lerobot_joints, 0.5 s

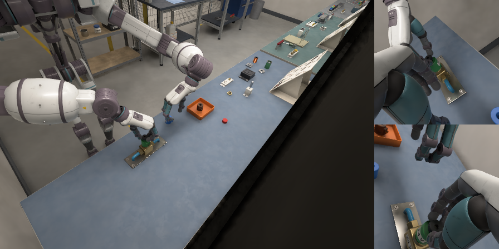R joints 104 29 -100 93 75 -43 19, 750 65 125, -1 0 -100, 63 78 -1, 17, tips 21 38 153, 34 76 154, 8 76 154. L joints 72 41 -41 81 92 -90 -61, 747 244 165, 1 0 -100, 0 100 0, 52, tips 21 -22 153, 30 -94 155, 6 -94 155. Torso joints 519. Camera 1213 -183 804, -43 50 -75, 68 73 9
{"right_j1.pos": 103.8, "right_j2.pos": 28.9, "right_j3.pos": -100.0, "right_j4.pos": 92.5, "right_j5.pos": 75.3, "right_j6.pos": -43.2, "right_j7.pos": 19.1, "right_grip.pos": 14, "right_thumb_x.pos": 20.8, "right_thumb_y.pos": 38.5, "right_thumb_z.pos": 153.0, "right_index_x.pos": 34.2, "right_index_y.pos": 76.0, "right_index_z.pos": 154.2, "right_middle_x.pos": 8.4, "right_middle_y.pos": 75.8, "right_middle_z.pos": 153.8, "left_j1.pos": 71.7, "left_j2.pos": 40.9, "left_j3.pos": -40.8, "left_j4.pos": 81.4, "left_j5.pos": 92.3, "left_j6.pos": -89.7, "left_j7.pos": -60.7, "left_grip.pos": 44, "left_thumb_x.pos": 21.3, "left_thumb_y.pos": -21.7, "left_thumb_z.pos": 153.1, "left_index_x.pos": 29.7, "left_index_y.pos": -94.3, "left_index_z.pos": 154.7, "left_middle_x.pos": 5.8, "left_middle_y.pos": -94.4, "left_middle_z.pos": 154.7, "t1.pos": 519.4}

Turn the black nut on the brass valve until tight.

{"right_j1.pos": 90.0, "right_j2.pos": 23.8, "right_j3.pos": -82.7, "right_j4.pos": 98.1, "right_j5.pos": 39.8, "right_j6.pos": -80.3, "right_j7.pos": 72.0, "right_grip.pos": 2, "right_thumb_x.pos": 22.1, "right_thumb_y.pos": 49.4, "right_thumb_z.pos": 150.5, "right_index_x.pos": 33.1, "right_index_y.pos": 71.1, "right_index_z.pos": 152.7, "right_middle_x.pos": 9.1, "right_middle_y.pos": 72.4, "right_middle_z.pos": 152.6, "left_j1.pos": 71.7, "left_j2.pos": 40.9, "left_j3.pos": -40.8, "left_j4.pos": 81.5, "left_j5.pos": 92.3, "left_j6.pos": -89.7, "left_j7.pos": -60.8, "left_grip.pos": 44, "left_thumb_x.pos": 21.1, "left_thumb_y.pos": -22.4, "left_thumb_z.pos": 153.1, "left_index_x.pos": 29.7, "left_index_y.pos": -94.3, "left_index_z.pos": 154.7, "left_middle_x.pos": 5.6, "left_middle_y.pos": -94.7, "left_middle_z.pos": 154.8, "t1.pos": 519.0}
